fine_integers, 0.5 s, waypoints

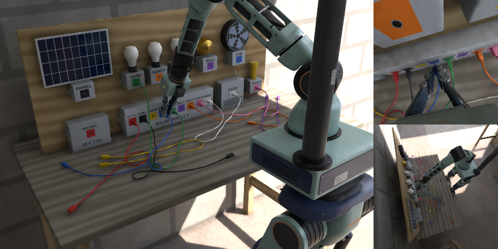R 651 93 83, 47 0 -88, -2 -100 -1, 11. Base. Camera -566 803 684, 75 -50 -43, -56 -83 -3
65113,9302,8294,-30431,307,-7659,1069,0,0,0

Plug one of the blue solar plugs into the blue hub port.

67505,9136,8336,-30481,267,-7713,0,1,0,0
